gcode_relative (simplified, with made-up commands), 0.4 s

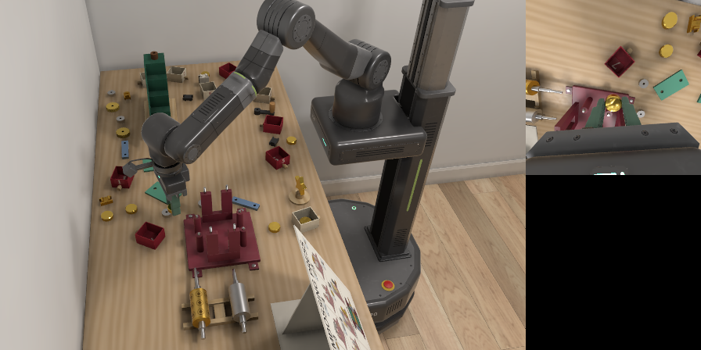R 643 329 120, -1 0 -100, 25 -97 0, 30. Base. Camera 628 1317 1097, -15 -73 -67, -98 19 2

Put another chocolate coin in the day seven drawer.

G91 G1 X60.8 Y-5.9 Z-50.5 A0.4 B-0.2 C3.4 S27.5
